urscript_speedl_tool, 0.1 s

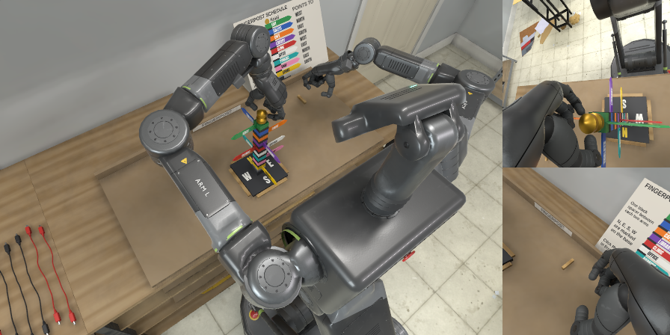R 234 825 833, -18 95 -25, -82 0 58, 25, tips 16 19 106, 16 75 108, 6 43 74, -10 40 66, -21 39 60. L 35 687 613, -27 95 13, -88 -30 37, 20, tips 17 -23 107, 17 -70 108, 6 -44 64, -10 -43 56, -22 -41 51. Base. Camera 1004, 1 85 53, 100 -1 0

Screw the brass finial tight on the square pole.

speedl(in_tool([0.000, 0.000, 0.000, 0.00, 0.00, 0.00]), a=5) # right
rq_move(187) # right
set_thumb([0.000, 0.000, 0.000]) # right
set_index([0.000, 0.000, 0.000]) # right
set_middle([0.000, 0.000, 0.000]) # right
set_ring([0.000, 0.000, 0.000]) # right
set_little([0.000, 0.000, 0.000]) # right
speedl(in_tool([0.006, 0.003, 0.006, 0.03, 0.55, -1.93]), a=5) # left
rq_move(193) # left
set_thumb([0.000, 0.000, 0.000]) # left
set_index([0.000, 0.000, 0.000]) # left
set_middle([0.000, 0.000, 0.011]) # left
set_ring([0.000, 0.005, 0.015]) # left
set_little([0.004, 0.014, 0.023]) # left
set_base([0.000, 0.000, 0.00])
